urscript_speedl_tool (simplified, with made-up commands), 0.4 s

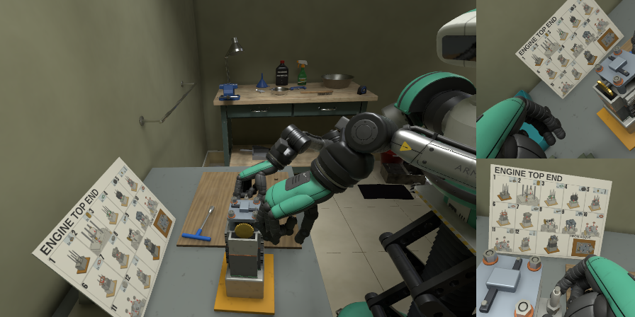R 8 446 602, -15 89 -44, -95 1 32, 8, tips 15 31 124, 16 65 125, 7 44 71, -9 40 62, -21 39 56. L 71 332 366, 2 100 0, 98 -2 -22, 24, tips 15 -28 124, 24 -66 125, 6 -67 125, -10 -40 66, -21 -39 59. Base. Camera 646, -2 44 90, 100 4 0

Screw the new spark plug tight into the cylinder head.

right: speedl(in_tool([0.002, 0.005, -0.001, 0.74, 0.00, -1.42]), a=5)
right: rq_move(234)
right: set_thumb([-0.003, 0.006, 0.002])
right: set_index([0.000, -0.006, 0.000])
right: set_middle([0.000, -0.003, 0.010])
right: set_ring([-0.002, 0.000, 0.011])
right: set_little([-0.002, 0.000, 0.010])
left: speedl(in_tool([0.000, 0.000, 0.000, 0.00, 0.00, 0.00]), a=5)
left: rq_move(192)
left: set_thumb([0.000, 0.000, 0.000])
left: set_index([0.000, 0.000, 0.000])
left: set_middle([0.000, 0.000, 0.000])
left: set_ring([0.000, 0.000, 0.000])
left: set_little([0.000, 0.000, 0.000])
set_base([0.000, 0.000, 0.000])
